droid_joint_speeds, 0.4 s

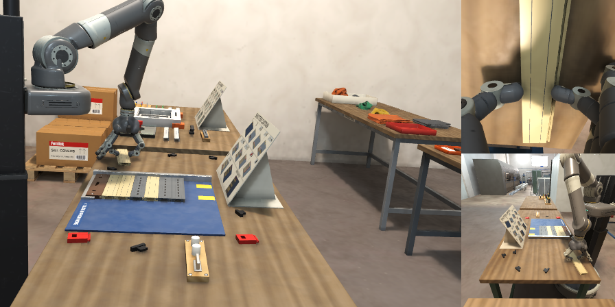R joints -11 56 33 119 -73 32 -82, 380 287 9, -5 1 -100, -98 21 5, 36, tips 0 -32 158, 30 100 175, 0 27 160, -30 105 172. Torso joints 907. Base. Camera -182 -1709 541, 46 85 -23, 89 -46 9

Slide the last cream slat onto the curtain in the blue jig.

[0.16, -0.23, -0.01, 0.18, 0.19, -0.10, 0.47, 0.86, 0.000, 0.000, 0.000, 0.000, 0.007, -0.004, 0.000, 0.000, 0.000, 0.000, 0.000, 0.000, 0.000, 0.000, 0.000, 0.000]
